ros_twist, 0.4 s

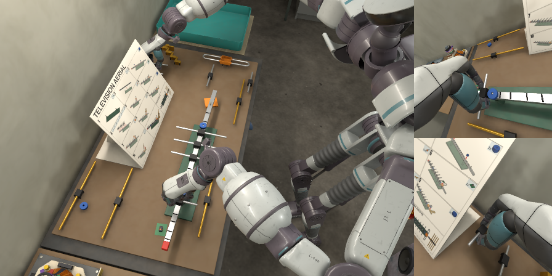R 786 -475 74, 0 18 -98, 100 1 0, 14, tips 21 34 153, 25 81 155, 9 56 78. L 713 191 99, -1 0 -100, -98 -17 1, 18, tips 21 -30 153, 23 -82 155, 9 -55 79. Base. Camera 730 688 1119, -11 -59 -80, -99 13 5

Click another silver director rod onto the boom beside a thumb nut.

right_twist: {linear: {x: -0.192, y: -0.009, z: 0.054}, angular: {x: 0.00, y: 0.00, z: 0.00}}
right_gripper: {position: 0.000}
right_thumb: {thumb_x: 0.006, thumb_y: 0.021, thumb_z: -0.010}
right_index: {index_x: 0.003, index_y: -0.020, index_z: -0.012}
right_middle: {middle_x: 0.000, middle_y: 0.000, middle_z: 0.000}
left_twist: {linear: {x: -0.021, y: -0.034, z: 0.084}, angular: {x: 0.02, y: 0.00, z: -0.11}}
left_gripper: {position: 0.027}
left_thumb: {thumb_x: 0.001, thumb_y: 0.022, thumb_z: 0.001}
left_index: {index_x: -0.003, index_y: -0.023, index_z: 0.001}
left_middle: {middle_x: 0.000, middle_y: 0.003, middle_z: 0.018}
cmd_vel: {linear: {x: 0.000, y: 0.000}, angular: {z: 0.000}}
